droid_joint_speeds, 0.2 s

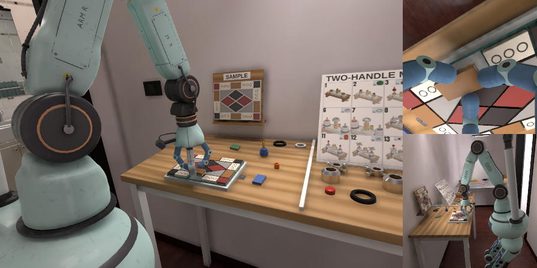R joints 14 13 141 5 18 -49, 278 -76 38, 1 -1 -100, 86 51 0, 26, tips 0 -23 133, 15 8 131, -19 12 133. Torso joints 275. Base. Camera -230 -426 348, 81 49 -30, 49 -87 -11

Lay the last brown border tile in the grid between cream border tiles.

[-0.10, 0.04, 0.03, -0.03, -0.08, 0.12, 0.92, 0.000, 0.000, 0.000, 0.000, 0.000, 0.000, 0.000, 0.000, 0.000, 0.000, 0.000, 0.000, 0.00]
